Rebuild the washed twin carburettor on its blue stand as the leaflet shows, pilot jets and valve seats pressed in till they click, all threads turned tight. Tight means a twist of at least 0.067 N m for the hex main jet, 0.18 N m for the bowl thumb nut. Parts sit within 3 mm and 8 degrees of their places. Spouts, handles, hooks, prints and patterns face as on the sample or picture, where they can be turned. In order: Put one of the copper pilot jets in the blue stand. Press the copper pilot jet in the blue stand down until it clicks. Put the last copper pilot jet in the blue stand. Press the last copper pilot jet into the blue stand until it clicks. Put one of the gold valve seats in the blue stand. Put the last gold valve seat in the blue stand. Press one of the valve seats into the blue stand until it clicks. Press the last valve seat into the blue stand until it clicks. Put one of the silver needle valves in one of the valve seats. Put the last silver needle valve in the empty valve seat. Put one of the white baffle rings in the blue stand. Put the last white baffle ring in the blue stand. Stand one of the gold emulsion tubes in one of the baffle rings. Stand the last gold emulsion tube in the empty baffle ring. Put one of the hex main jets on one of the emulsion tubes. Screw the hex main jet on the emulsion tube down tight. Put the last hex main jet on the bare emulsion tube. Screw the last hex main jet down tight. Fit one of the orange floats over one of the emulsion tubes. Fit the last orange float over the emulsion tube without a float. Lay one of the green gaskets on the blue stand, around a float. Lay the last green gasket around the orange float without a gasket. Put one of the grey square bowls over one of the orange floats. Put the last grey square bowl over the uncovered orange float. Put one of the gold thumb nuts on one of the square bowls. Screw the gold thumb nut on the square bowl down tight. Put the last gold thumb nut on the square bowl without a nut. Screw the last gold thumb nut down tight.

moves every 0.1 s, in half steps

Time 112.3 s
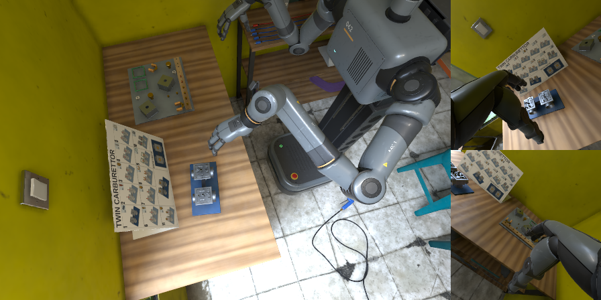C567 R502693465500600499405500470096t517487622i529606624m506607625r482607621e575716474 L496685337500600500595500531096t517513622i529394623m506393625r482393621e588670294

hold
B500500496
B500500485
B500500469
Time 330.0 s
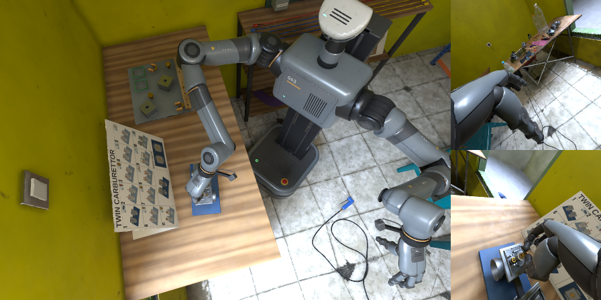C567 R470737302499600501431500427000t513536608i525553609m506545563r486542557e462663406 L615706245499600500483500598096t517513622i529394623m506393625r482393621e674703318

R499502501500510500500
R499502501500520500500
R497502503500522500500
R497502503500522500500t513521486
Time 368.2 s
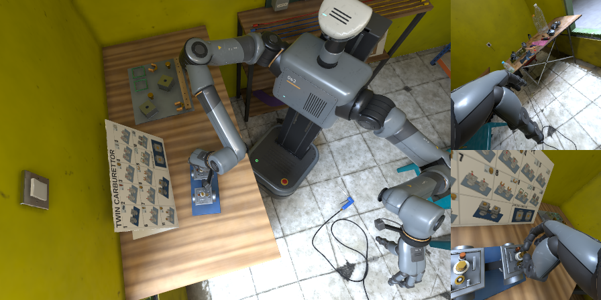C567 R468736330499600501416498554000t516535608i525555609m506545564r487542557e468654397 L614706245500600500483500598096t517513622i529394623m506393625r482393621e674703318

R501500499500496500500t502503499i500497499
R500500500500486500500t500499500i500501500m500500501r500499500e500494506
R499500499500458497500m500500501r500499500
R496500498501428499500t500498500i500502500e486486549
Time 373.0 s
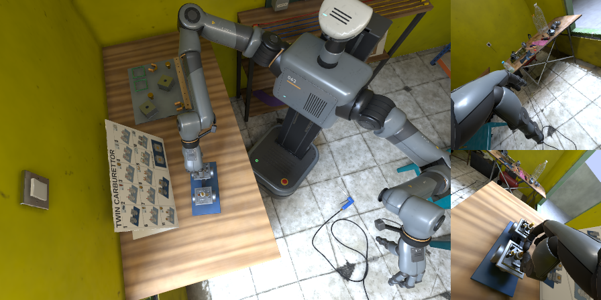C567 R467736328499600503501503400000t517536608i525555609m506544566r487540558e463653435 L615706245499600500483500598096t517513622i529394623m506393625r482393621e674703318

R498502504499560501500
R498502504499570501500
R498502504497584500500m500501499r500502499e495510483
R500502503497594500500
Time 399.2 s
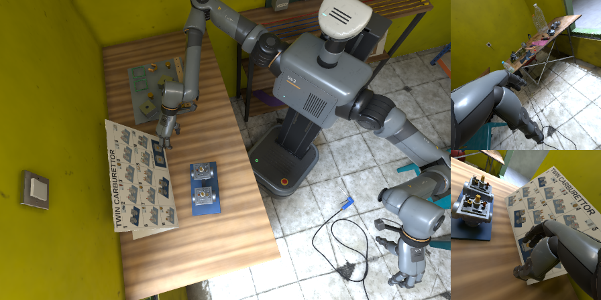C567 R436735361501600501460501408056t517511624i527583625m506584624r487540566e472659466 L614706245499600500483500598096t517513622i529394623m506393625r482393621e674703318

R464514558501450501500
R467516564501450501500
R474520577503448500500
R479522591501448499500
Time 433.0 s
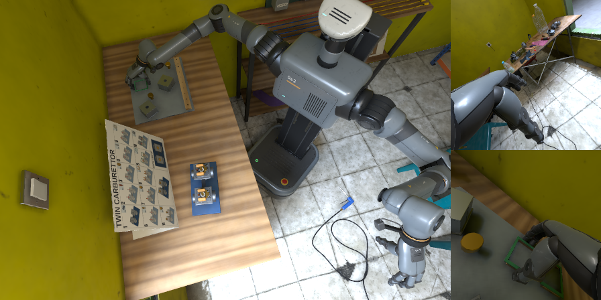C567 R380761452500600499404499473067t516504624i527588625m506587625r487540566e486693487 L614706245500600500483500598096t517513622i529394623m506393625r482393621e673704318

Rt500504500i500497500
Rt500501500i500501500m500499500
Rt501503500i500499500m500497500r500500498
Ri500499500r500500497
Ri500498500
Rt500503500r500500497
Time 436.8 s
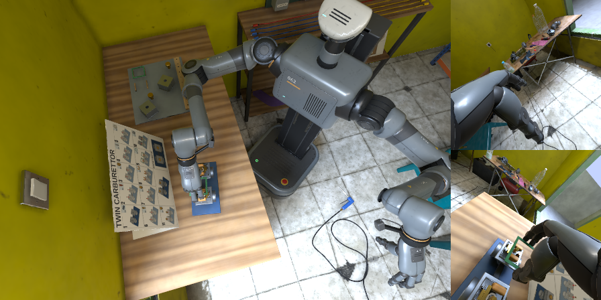C567 R469726306501600499512499401065t517506624i527588625m506587625r487541561e460700419 L614706245500600500483500598096t517513622i529394623m506393625r482393621e673704317

R525536460
R510542482
R502536496500500500500
R499520501
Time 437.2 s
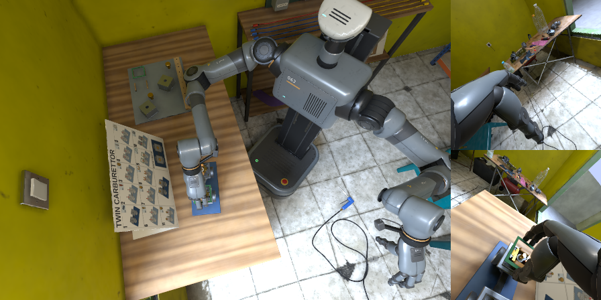C567 R471734302501600499512499401065t517506624i527588625m506587625r487541561e462704415 L614706245500600500483500598096t517513622i529394623m506393625r482393621e673704317

hold
R500500500
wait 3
R501502501500498500500
R500504503501496501500
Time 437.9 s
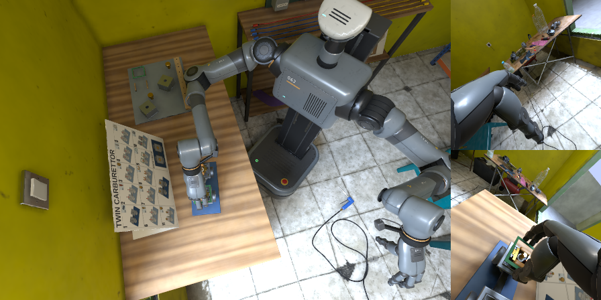C567 R471735302501600499513498401065t517506624i527588625m506587625r487541561e462705415 L614706245500600500483500598096t517513622i529394623m506393625r482393621e673704317

R500508503501496501500
R499510501
R500510500
R500510500
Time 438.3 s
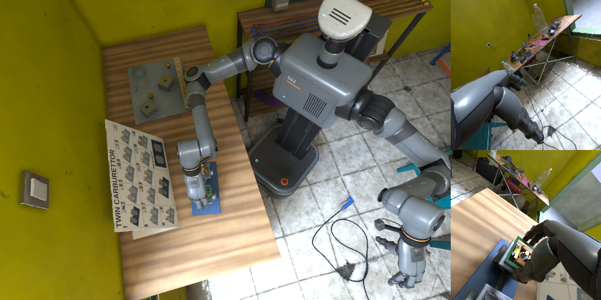C567 R471737302500600499515499401065t517506624i527588625m506587625r487541561e463705415 L614706245500600500483500598096t517513622i529394623m506393625r482393621e673704317

R500510500
R500510500
R501510501
R500510503
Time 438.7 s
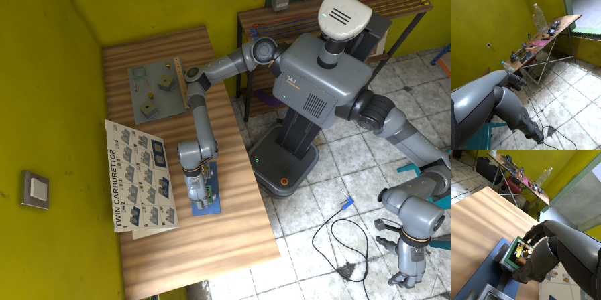C567 R471739302500600499515499401065t517506624i527588625m506587625r487541561e463706415 L614706245500600500483500598096t517513622i529394623m506393625r482393621e673704317

R500508500
R500508500
R500508500
R500506500
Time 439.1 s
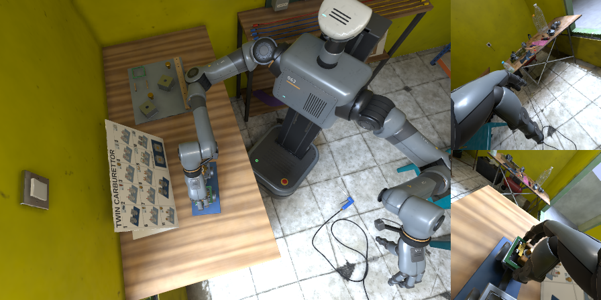C567 R471741302500600499515499401065t517506624i527588625m506587625r487541561e463707415 L614706245500600500483500598096t517513622i529394623m506393625r482393621e673704317

R500504500
R500504500
R500504500
hold
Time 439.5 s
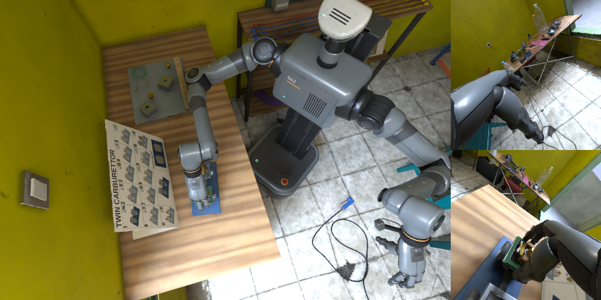C567 R471742302500600499515499401065t517506623i527588625m506587625r487541561e463707415 L614706245500600500483500598096t517513622i529394623m506393625r482393621e673704317

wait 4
Rt499502500i500499500m500499500
Rt500499500i500499500m500499500
Ri500501500m500501500
Rt500498500i500502500m500502500
Rt500498500i500503500m500503500
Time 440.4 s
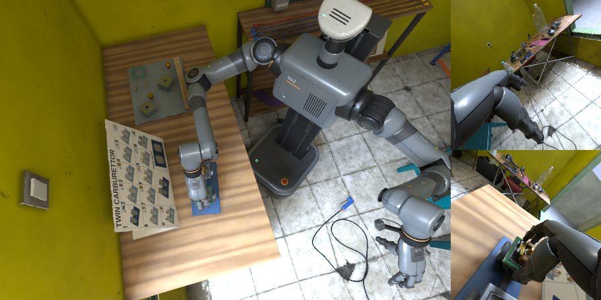C567 R471742302500600499515499401068t516504623i527589625m506589625r487541561e463707415 L614706245500600500483500598096t517513622i529394623m506393625r482393621e673704317

Rt500497500i500504500m500503500
Rt500497500m500504500r500500501
Rr500499503
Rr500499504
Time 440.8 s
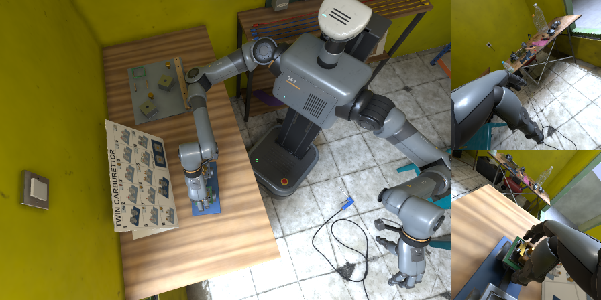C567 R471742302500600499515499401075t516501623i528592625m506593625r487541563e463707415 L614706245500600500483500598096t517513622i529394623m506393625r482393621e673704317

Rr500499504
hold
hold
R500490500
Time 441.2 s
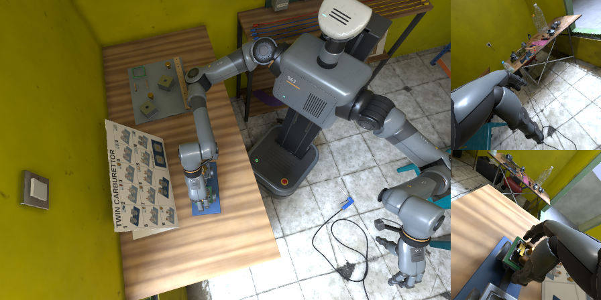C567 R471742302500600499515499401076t516500623i528592625m506593625r487540566e463707415 L614706245500600500483500598096t517513622i529394623m506393625r482393621e673704317

R500474500
R498454504
R494438511
R482440533
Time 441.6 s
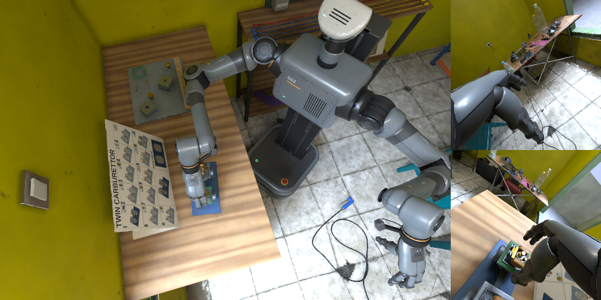C567 R470731304500600499515499401076t516500623i528592625m506593625r487540566e462704416 L614706245500600500483500598096t517513622i529394623m506393625r482393621e673704317

R466454560500502500500
R454474582500504500500e488476580
R448492596
R443504603501504499500
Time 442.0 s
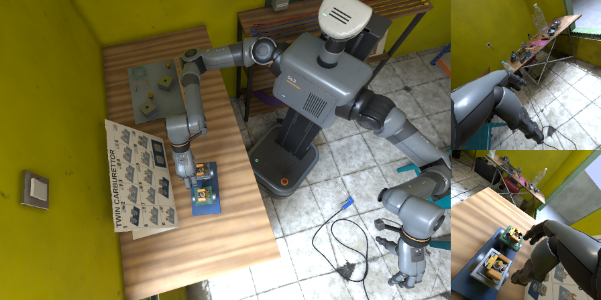C567 R459727323500600499512499401076t516500623i528592625m506593625r487540566e460699432 L614706245499600500483500598096t517513622i529394623m506393625r482393621e673704318

R440514606501504499500
R437516608500504500500
R439516607500504500500
R439516607501504499500
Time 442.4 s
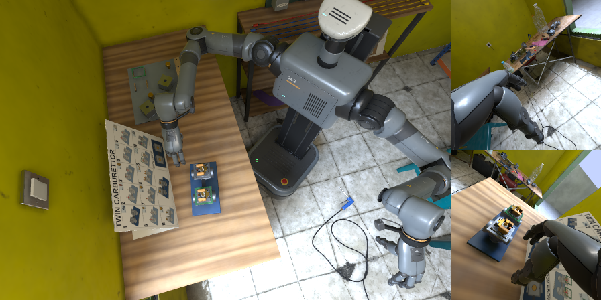C567 R446730346500600498509498400076t516500623i528592625m506593625r487540566e464693455 L614706245499600500483500598096t517513622i529394623m506393625r482393621e673704318

R439516607501504499500
R439516607500504500500
R437516606500506500500
R440516606501508499500
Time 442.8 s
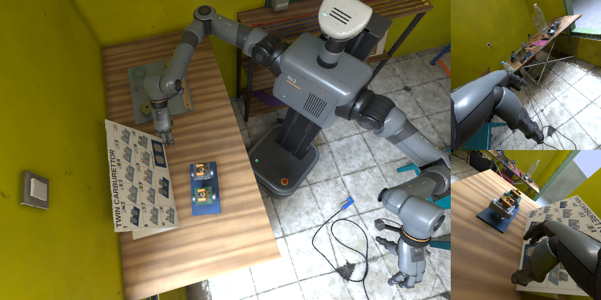C567 R434733367500600497505497400076t516500623i528592625m506593625r487540566e471681471 L614706245499600500483500598096t517513622i529394623m506393625r482393621e673704318

R439518607503512500500
R439518607503518500500
R440518606501524499500
R440520609501530499500
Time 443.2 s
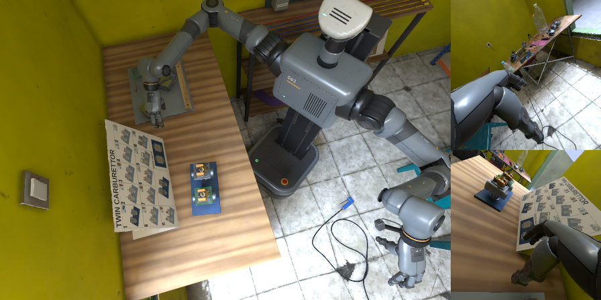C567 R418737393500600497489497401076t516500623i528592625m506593625r487540566e479680480 L614706245499600500483500598096t517513622i529394623m506393625r482393621e673704318

R439520610501536499500
R439518607501540499500e534524534
R439518607503544500500e532514528
R437518608501548501500e529508525
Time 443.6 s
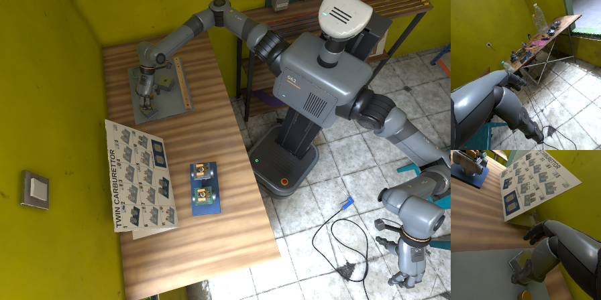C567 R405741417500600498459498409076t516500623i528592625m506593625r487540566e486686488 L614706245500600500483500598096t517513622i529394623m506393625r482393621e673703318

R437520608500550500500e525502521
R439520610501550499500
R437516608501550501500
R437516608501548501500
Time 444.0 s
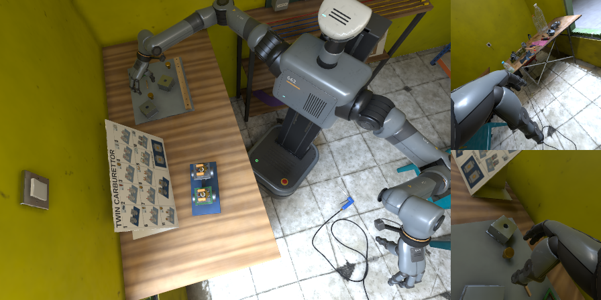C567 R392745441500600498428498430076t516500623i528592625m506593625r487540566e490687491 L614706245499600500483500598096t517513622i529394623m506393625r482393621e673704317

R439518607500548500500e493494496
R440518603500548500500
R445520599501546501500
R449520586501538501500
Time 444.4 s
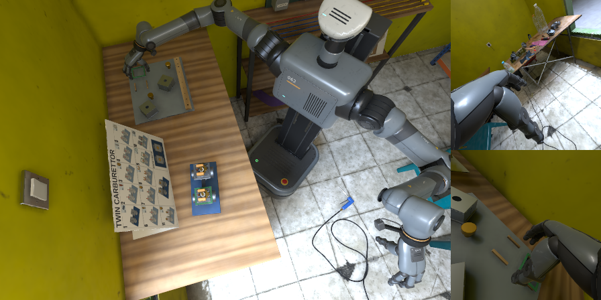C567 R379750464500600498409499459076t516500623i528592625m506593625r487540566e488687489 L614706245499600500483500598096t517513622i529394623m506393625r482393621e673704318

R455524575501534501500
R466528554501526501500
R482532528501514501500
R494526508
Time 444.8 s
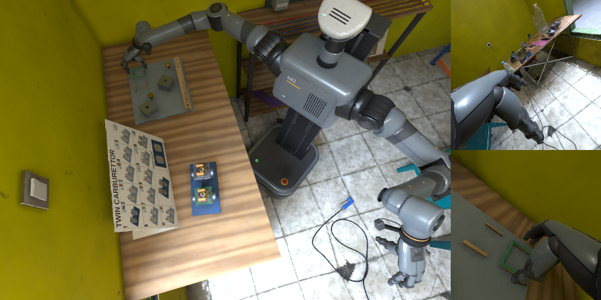C567 R373756474499600498404499474076t516500623i528592625m506593625r487540566e484690486 L614706245500600500483500598096t517513622i529394623m506393625r482393621e673704318

hold
hold
hold
hold
hold
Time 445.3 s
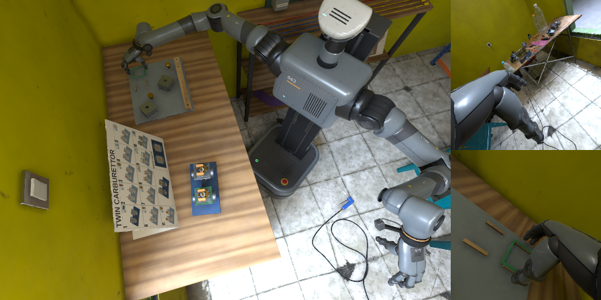C567 R373757473499600499404499473076t516500623i528592625m506593625r487540566e484690485 L614706245500600500483500598096t517513622i529394623m506393625r482393621e673704318

R500510500t501499500i500501500m500501500e494496497
R501520499500498500500e493502496
R500522497i500501500e496512496
R500520500
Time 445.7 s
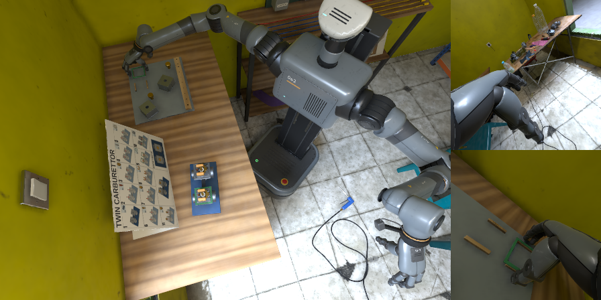C567 R374760473499600499404499473077t517500623i528593625m506594625r487540566e483691485 L614706245500600500483500598096t517513622i529394623m506393625r482393621e673704318

hold
R501502501
R501502501
R500502500
hold
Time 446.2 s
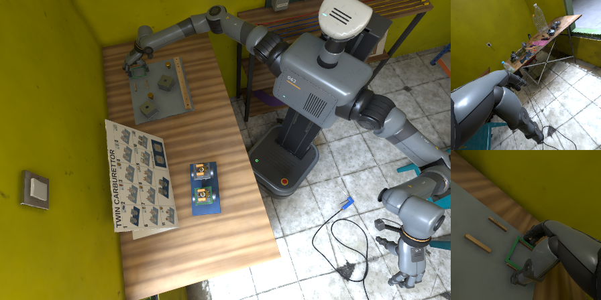C567 R374761473499600499404499473077t517500623i528593625m506594625r487540566e483692484 L614706245499600500483500598096t517513622i529394623m506393625r482393621e673704318

hold
Rt500506500i500496499m500496499
R500500500500502500500i500496500
Ri500495500m500495500
Rt500506500i499494500m500495500
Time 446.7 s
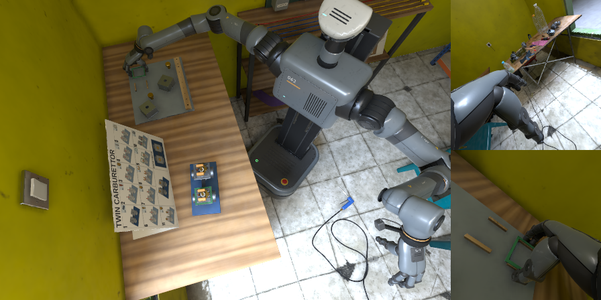C567 R374761473500600499404499473069t517504623i527589625m506590624r487540566e483692484 L614706245499600500483500598096t517513622i529394623m506393625r482393621e673704318

Rt500506500m500495500
Rt500502500i500500499m500495500
R500498500t500504500i500499500m500499500
R500486500t500505500i500498500r500501498
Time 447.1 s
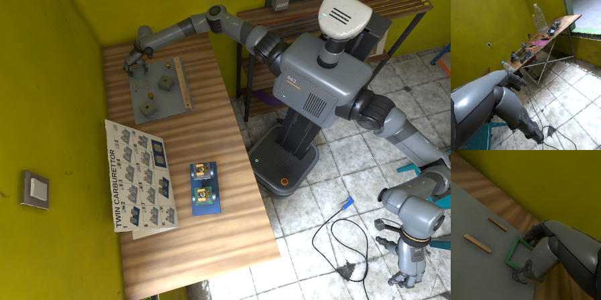C567 R374761473500600499404499473065t517505623i527587624m506587625r487540566e483692484 L614706245500600500483500598096t517513622i529394623m506393625r482393621e673704318

R501470499r500500497
R508458485500496500500t500505501i500496501m500497500r500500497
R515454467500490500500r500500497
R526460446500486500500
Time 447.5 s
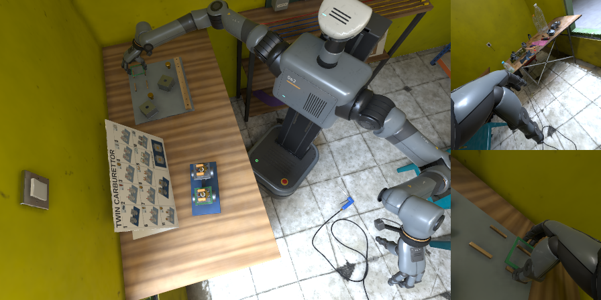C567 R375753470499600499405499470065t517505624i527586625m506587625r487540563e485687487 L614706245500600500483500598096t517513622i529394623m506393625r482393621e673704318

R535468426499482499500
R544474412499478499500
R548478402501474499500e515486513
R551480394500472500500e508488509
